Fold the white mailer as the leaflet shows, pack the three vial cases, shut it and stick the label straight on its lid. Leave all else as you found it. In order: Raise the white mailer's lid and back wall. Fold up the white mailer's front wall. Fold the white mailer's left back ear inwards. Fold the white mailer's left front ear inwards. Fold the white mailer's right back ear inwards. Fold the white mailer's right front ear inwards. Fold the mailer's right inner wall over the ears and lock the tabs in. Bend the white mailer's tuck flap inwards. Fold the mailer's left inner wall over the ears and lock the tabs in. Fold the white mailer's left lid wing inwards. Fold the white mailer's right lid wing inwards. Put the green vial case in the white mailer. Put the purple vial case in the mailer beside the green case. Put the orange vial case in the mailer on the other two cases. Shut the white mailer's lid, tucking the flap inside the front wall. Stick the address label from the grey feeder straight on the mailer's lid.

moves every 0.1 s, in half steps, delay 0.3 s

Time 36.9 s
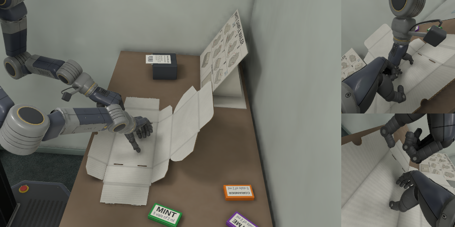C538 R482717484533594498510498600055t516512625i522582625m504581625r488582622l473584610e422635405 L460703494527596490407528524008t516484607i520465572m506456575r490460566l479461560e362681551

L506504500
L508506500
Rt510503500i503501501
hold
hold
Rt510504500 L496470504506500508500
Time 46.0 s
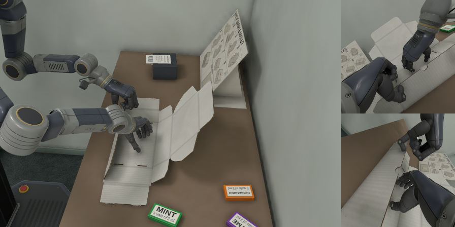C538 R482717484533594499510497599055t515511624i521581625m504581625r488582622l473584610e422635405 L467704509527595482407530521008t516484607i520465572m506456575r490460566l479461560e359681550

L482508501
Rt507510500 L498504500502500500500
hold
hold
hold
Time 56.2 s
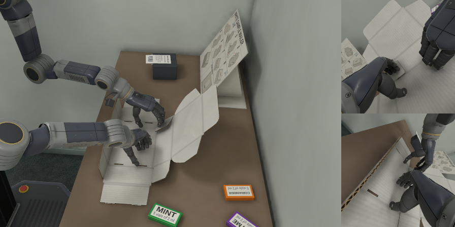C538 R482717468532595500509498600057t515511625i521583625m504583625r488584622l473586610e413638396 L490713505523597497404523513057t515489624i521418625m504417625r488416622l473417611e384680543

L504504502
Ri503508500 L504504504
hold
Rt501498501
hold
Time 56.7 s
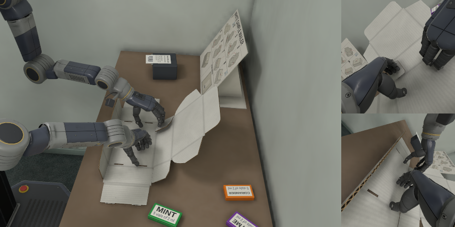C538 R482717468532595500509497600057t515511624i521583625m504583625r488584622l473586610e413639396 L490713506523597497404523513058t515489624i521417625m504417625r488416622l473417611e384680543

hold
L501480512500500508500
L500456526501500518500
R498530500 L506448534504500526500i500500501
L512454535504500530500
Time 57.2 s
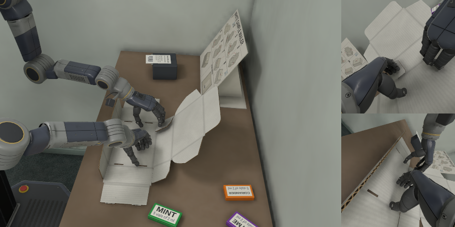C538 R482717468532595499509498600057t515511625i521583625m504583625r488584622l473586610e413638396 L490713506522598498403522513058t515489624i521416625m504417625r488416622l473417611e384680543

L522454539504500528500i500501500
L530456538503500524500
Rt501497500 L524460537
L504468534
L462484530500500496500
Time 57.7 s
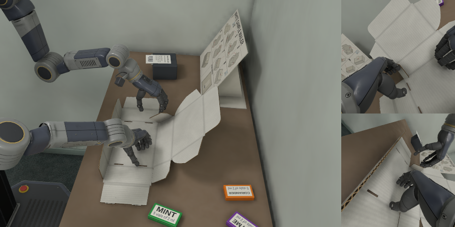C538 R482717468532595499509498600057t515511625i521583625m504583625r488584622l473586610e413638396 L492699516499600500401499513058t515489624i521417626m504417625r488416622l473417611e400675541

L423498527500500492500
Rt501498500 L403504526499500490500
L401504524499500490500
L403504524498500492500
L405504524498500492500
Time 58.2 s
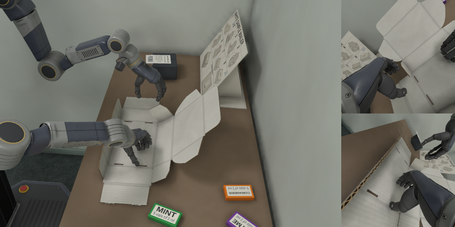C538 R482717468532595499509498600058t515510625i521583625m504583625r488584622l473586610e413638396 L483693524500600500401500513058t515489624i521417625m504417625r488416622l473417611e388679545

L405504524500500492500
L403506526500500492500
L405506526500500492500
Ri502509501 L411512523500500492500
L443544515497500490500
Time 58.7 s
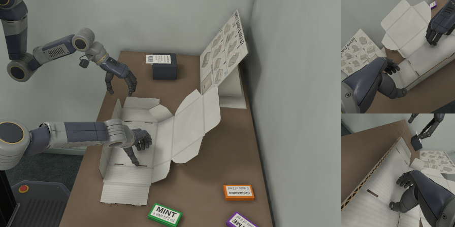C538 R482717468532595499509498600058t515510624i521583625m504583625r488584622l473586610e413638396 L456694530509600499401509513058t515489624i521417625m504417625r488416622l473417611e355680549

L478576507497500490500
Rt501497500 L508580504500500492500
Ri503509500 L530564502500500494500
L550534503
L560508500
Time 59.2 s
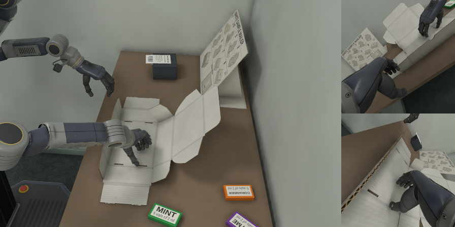C538 R481717468532595500508497600057t515511624i521583626m504583625r488584622l473586610e413639396 L441707535519598498403519513058t515489624i521417625m504417625r488416622l473417611e330670551

Rt502497500 L564494490500500508500
L561490480501500514500m500499500
L556490469503500518500
Rt502497500i504509499 L547490457503502518500i500498500
L537492450503500518500
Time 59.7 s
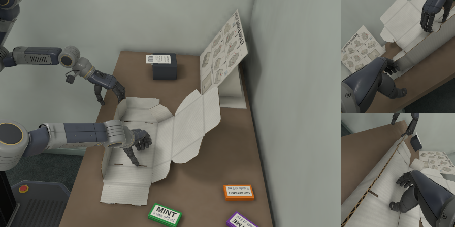C538 R481717468532595500508497600057t515511624i521583626m504583625r488584622l473586610e413639396 L454710533517599498402517513057t515489624i521418626m504418625r488416622l473417611e347678550

L527494446503500516500i500497500
Ri503509500 L514498465501500510500
L505500488i501498500
Rt501497501
hold
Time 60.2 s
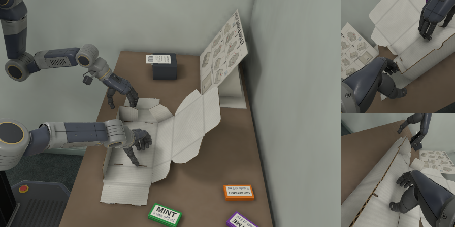C538 R482717468532595500509497600058t515510624i521583625m504583625r488584622l473586610e413638396 L463707522501600500401501513058t515489624i521417626m504417625r488416622l473417611e367681548

hold
hold
hold
L502502500
Ri502510501
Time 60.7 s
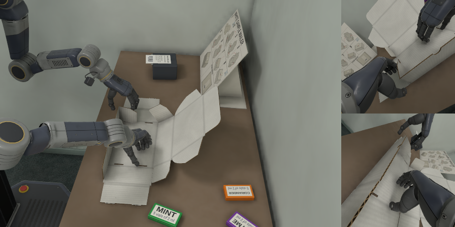C538 R482717468532595499509498600058t515510624i521583625m504583625r488584622l473586610e413638396 L463707521501600500401501513058t515489624i521416626m504417625r488416622l473417611e367681548

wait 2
L501504486t500492500i500508500m500508500r500508500l500501498
L502504474t500488500i500512500m500512500r500512500l500504498
L502504470t500488500i500512500m500512500r500512500
L500504470t500490500i500513500m500512500r500512500l499508499
L496506472t500497500i500505500m500507500r500506500l500510500
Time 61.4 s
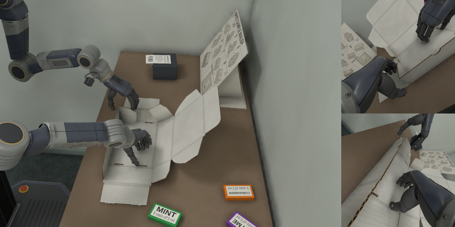C538 R482717468532595500509497600058t515511624i521583626m504583625r488584622l473586610e413639396 L463708519501600500401501513051t515486625i521420626m504421625r488420622l473418611e368682548

L493504476t500498499i500500499m500498500l500508500
L493504480t501494498i500499499m500496499
L493504484i500501499
L493504486t501492498i500506499m500503499r500501500l500502500
L495502490t500497499m500503500r500503500l500503500
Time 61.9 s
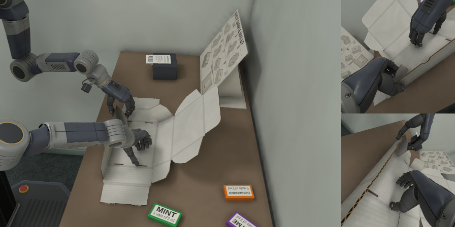C538 R482717468532595500509497600057t515511624i521583626m504583625r488584622l473586610e413639396 L461708511501600500401501513031t515476624i521430625m504430625r488433622l473430609e369682548

L498502492t500499500l500503500
L500502494i500501500r500503500l500503500
Rt501496500 L500502496
Ri503511499 L502502498t500498500m500501500
L502502498i500501500r500501500l500501500
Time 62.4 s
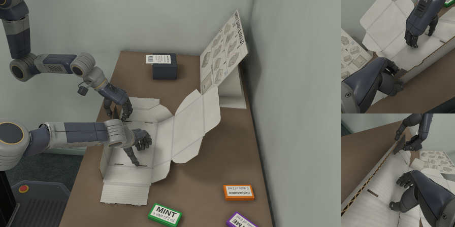C538 R482717468532595500509497600057t515511624i521583626m504583625r488584622l473586610e413639396 L459709508501600500401501513023t515472623i521435624m504433624r488436622l472433609e368682548

L504502498l500501500
Lt500498500i500502500m500501500r500501500
Ll500501500
Lt501497500r500501500
Lm500501500r500501500l500501500
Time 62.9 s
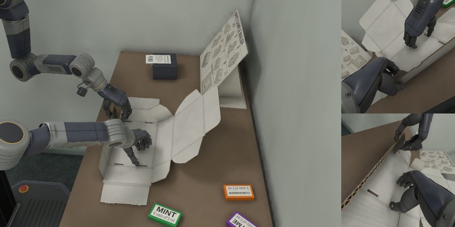C538 R482717468532595499509498600058t515510624i521583625m504583625r488584622l473586610e413638396 L459709507501600500401501513023t515472623i521435625m504433624r488437622l472435609e369682548

hold
Ri503510501 L506502502t500499500
Rt502495501 L510502501t500501500i500499500m500499500r500498500l500499500
L510502499t500503500i500497500m500497500r500497500l500497500
L510502499t500504500i500496500m500495500r500495500l500495500
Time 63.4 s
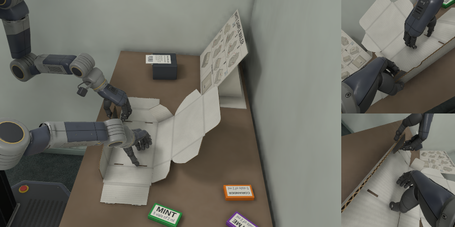C538 R482717468532595499509498600058t515510624i521583625m504583625r488584622l473586610e413638396 L459709507501600500401501513021t515471624i521436625m504435624r488438622l472436609e369682548

L510500501t500504500i500495500m500494500r500495500l500495500
L512498501t500513500i500486501m500487501r500487500l500485500
Rt501500500i501502500m500499500 L510494501t500517500i500482500m500487501r500482500l500483500
Rt500506500i500498500m500498500 L510488501t500516500i500482500
Rt501508499i500496499 L508482500t500506500i500494500l500493500
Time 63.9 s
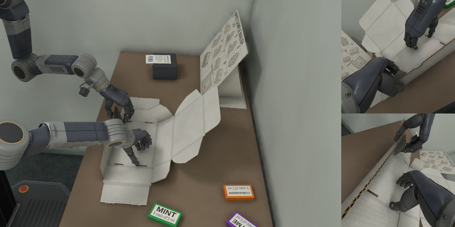C538 R482717468532595499509498600057t515510625i521583626m504583625r488584622l473586610e413638396 L462709507501600500401501513033t515477624i521430625m504429624r488433622l472431609e371682548

L508476500t500499500i500501500
Rt501507499i501497500 L508468500i500505500m500499500
Rt502506500i501498501 L508464500t500497500
Rt501505500i501499501m500501500 L506462500t500497500
Rt502503500 L504464500
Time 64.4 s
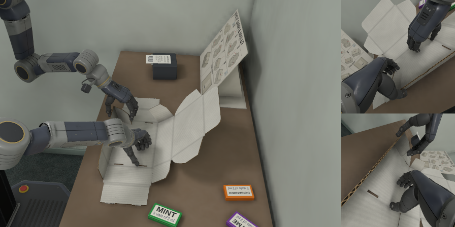C538 R481717468532595499509498600057t514510624i520582624m504581625r488584622l473586610e414638396 L464702507501600500401501513061t515492624i521415625m504417625r488416622l472414609e375681547

L502480502t500499500
R500530498t502502501i501500501
L502502502
Rt502502501
Rm500501500 L504502500
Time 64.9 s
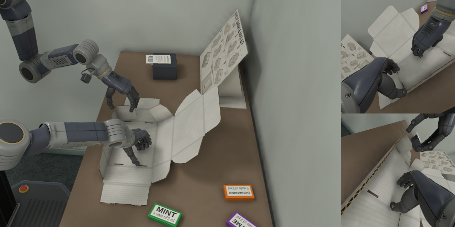C538 R481717469532595500508497600057t513510624i520582625m504582625r488584622l473586610e413639396 L464695507501600500401501513058t515489624i521417625m504417625r488416622l472414609e378681545

Lt500501500i500499500
Rt502502500 Lt500504501i501495501m500497500r500504499l501501500
Lt500512501i502488501m501491501r500520492l502514500
Lt500518500i502481500m502483501r501540471l506538488
Lt500518498i502483498m502481500r502538454l507545467
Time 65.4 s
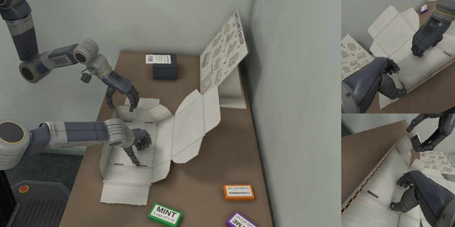C538 R481717469532595500508498600057t513510624i519581625m504583625r488584622l473586610e413638396 L464695507501600500401501513060t515490624i521415626m504416625r488417622l472414609e379681545

Lm501486499r502522455l504530455
Ll501510463
Ll500500484
Lr500500497
L504502500500506502500t500494501i500509501m500506500l500500497
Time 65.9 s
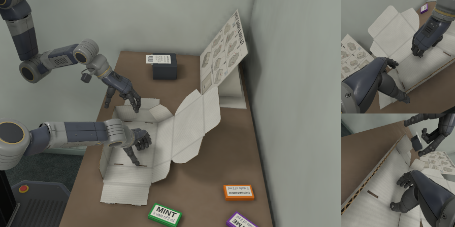C538 R481717469532595500508497600057t513510624i519581625m504583625r488584622l473586610e413639396 L464695507501600500401501513096t515511623i523394624m506394626r490460569l479462566e379681545

Ri502502500 L512502495500522502500t500489501i500515501m500512500
L517500491500532500500t500487501i500514501m500512500
R500530496t502501500 L519500491500536500500t500488500i500511500m500512500
L517502491500538500500t500488500i500504500m500512500
L517502491500538500500t500494500i500503500m500506500
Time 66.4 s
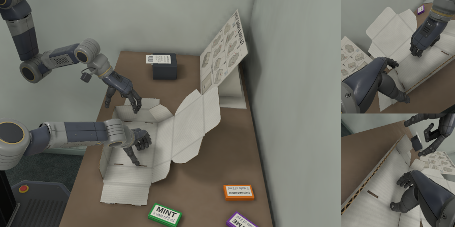C538 R481717469532595499509498600057t513510624i520582624m504583625r488584622l473586610e413638396 L466695506500600500404500527081t515502624i523408626m506404625r490460566l478461560e380681545

L517500491500536500500t500495500i500504500m500505500
L517502491500536502500t500495500i500503500r500500499l501500500
L517502491500538502500t500499500i500501500
R500532496 L519504491500538500500t500495500i500502500m500503500
L519518489500534500500t500501500i500501500m500501500
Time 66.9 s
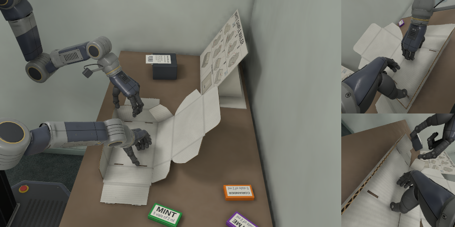C538 R481717469532595499509498600057t513510624i520582624m504583625r488584622l473586610e413638396 L470695504500600501417500556062t515491624i523415626m506415625r490460566l478461560e387679545

L519544483500526500500
L517566483500518500500
L515572485
L511570491
L510562495
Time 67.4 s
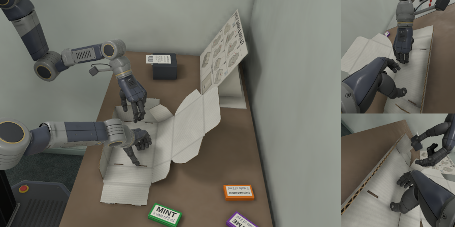C538 R481717469532595499509498600057t513510624i520582624m504583625r488584622l473586610e413638396 L474702500500600501438499578058t515489624i523417626m506417625r490460566l479461559e393678545

L506546500
L504522500
hold
hold
hold
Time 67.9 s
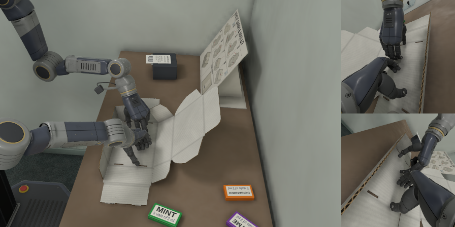C538 R481717469532595499509498600057t513510624i520582624m504583625r488584622l473586610e413638396 L476717499500600501439499579058t515490624i523417626m506417625r490460566l479461559e392678545

L502502500
L502504500
L502510500
L502514500
L502520502
L502524502
L500528502i500499500
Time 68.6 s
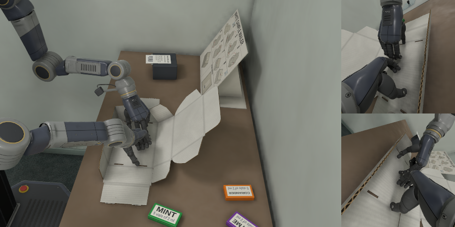C538 R481717469532595499509498600057t513510624i520582624m504583625r488584622l473586610e413639396 L476717498501600500439500579058t515490624i523417625m506418625r490460566l479461559e391678545

L500530502i500498500m501498500
L500532504t500498500
R500534496 L498532504t499498500i500497500
Lt499497500
Li500496501m500498501
Lt499497501m500498501
Li499496500
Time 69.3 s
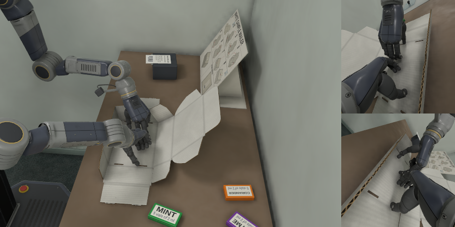C538 R481717469532595499509498600057t513510624i519582624m504583625r488584622l473586610e413639396 L477717498501600500439500579059t516491624i524418625m507417625r490460566l479461559e392678545

R496520496
R488482493e501472482 L500534502t499497501
R477444489e498444464 Lt498496500i500497500
R477414483e491432456 Lm499496501
R478412475t500499500e481436457 L492530506t498496500i500499501m499498501
R486418461500504502500e474446460 Lt499492500i500502500m499501500r500499499l500500499
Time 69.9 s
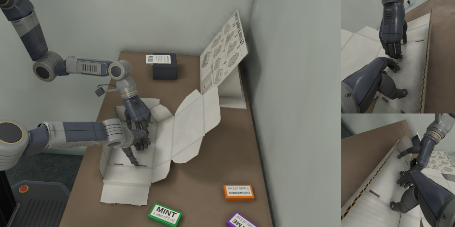C538 R479714467531595499508499600057t515511624i521583625m504583625r488584622l473586610e413633392 L477717498500600501439500579060t516493625i524418625m507419625r490460566l479461559e392678545

R495434454502510504500e468462464 Lt499490500i500505500m500504500r500500497l500500497
R506462460506522506500e472476474 Ll501500497
R512486467508530508500e483486485 Lt499491500i500504500m500503500r500500497
R516498473509532509500e489490491 Lt499491500i500503500m500502500r500500497l501499497
R517502475509534509500e496486494 Lt499492500m500501500
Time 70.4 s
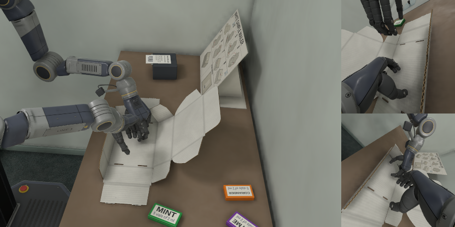C538 R476692457529596498517497598058t515510624i521583625m504583625r488584622l473586610e406620382 L477717498501600500439500579060t517493625i524418625m506419625r490460563l479461557e392678545

R517504477511534509500e496486494 Lt499493500i500502500r500500497
R517504477511534509500e498486496 Lm500499500r500499498l500499498
R517504477508534508500e498484496 Lt499494500
R515502477508532508500e500484498 Lr499498500l500499500
R515504477509532509500e504478500 Li500501501l500500501
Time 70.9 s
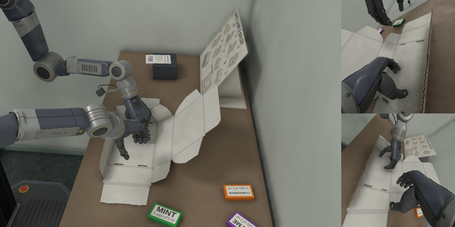C538 R480693449520598499548491587058t515510624i521583625m504583625r488584622l473586610e404617380 L478717498500600500439500579060t517493624i524418625m507420625r490460560l479460554e392678545

R517504477509534509500 Lt498495500r500500501
R517504479508534508500 Ll500501501
R517504477508534508500 Lr500500501l500501501
R515504477509534509500 Lr500500501
R515502477511532509500 Lt498496500l501500501
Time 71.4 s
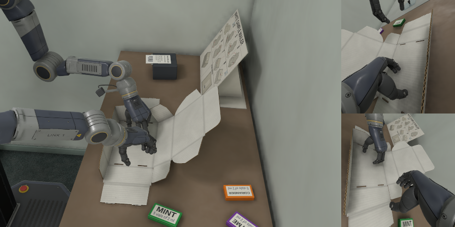C538 R483693443513599502571489569058t515510624i521583625m504583625r488584622l473586610e405610380 L478717498501600500439500579060t517493624i524418625m507419625r490459560l479459554e392678545

R517502477510532507500e513478509 Lm500499500r500500501
R515504475508534508500e510488507
R515504477509534509500e498506498 Ll500500501
R515506477509534509500e496520494 Lr500500501
R519506477509534509500e500514498 L492532506
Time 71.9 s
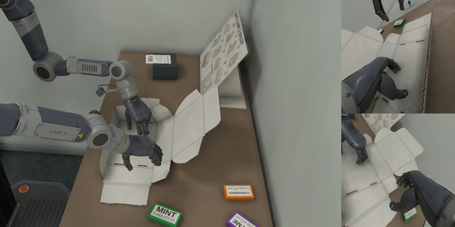C538 R487694437507599508590491543058t515510624i521583625m504583625r488584622l473586610e408604382 L478717498501600500439501579060t517494624i524418625m507419625r490459561l479460555e392678545

R525510478511534509500e506514506
R537520484514530507500e517526513
R550534493514522505500e523544521
R559550508514510503500
R552564525510502499500
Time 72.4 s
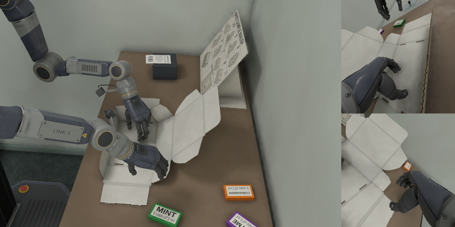C538 R494697430502598518600497509058t515510624i521583625m504583625r488584622l473586610e409609383 L478717498501600500439501579061t517494624i524418625m507418625r490459562l479460556e392678545

R526574538504500500500 Li499500500
R505566542
R498536526500500498500e513512519
hold
hold
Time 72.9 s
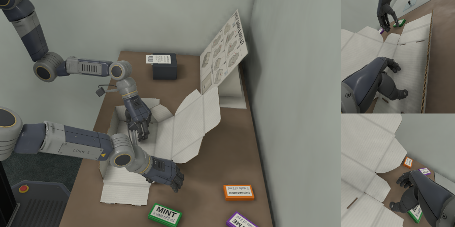C538 R503714437501597526600498504058t515510624i521583625m504583625r488584622l473586610e416627392 L478717498501600500439501579061t517494624i524418625m507418625r490459562l479460556e392678545

hold
hold
R502500502
R504502504
hold
hold
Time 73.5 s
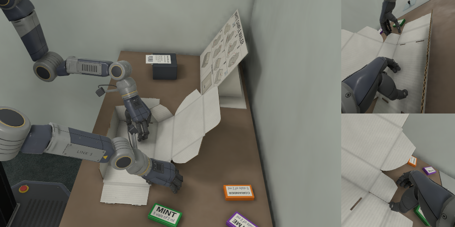C538 R503715438502597526600497504058t515510624i521583625m504583625r488584622l473586610e416627393 L477717498501600500439501579061t517494624i524418625m506418625r490459562l479460556e392678545

R502500502
hold
R500500502
R488496507
R471490514e497474486
R463480518496500502500e493474482
R461472516491500509500e491472483
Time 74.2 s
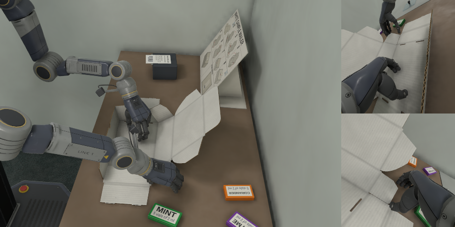C538 R501714439502597526600497504058t515510624i521583625m504583625r488584622l473586610e417626393 L477717498501600500439501579061t517494624i524418625m506418625r490459562l479460556e392678545

R463464518485498513500e499462490
R465462524481496515500i500499501e516454505
R468466536477498515500e527450518
R471470544475498514500
R475478552479498509500i500498500
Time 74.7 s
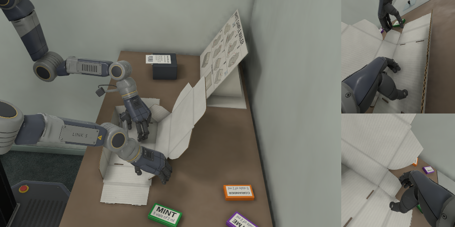C538 R492707442494599516600506505058t515510624i521584625m504583625r488584622l473586610e416616390 L477717498501600500439501579061t516494624i524418625m506418625r490459562l479460556e392678545

R479486557486498505500i500498500
R486498559494500494500
R490510559499500484500
R495524554500498474500e509540519
R501532550502498468500i501499500e503558518
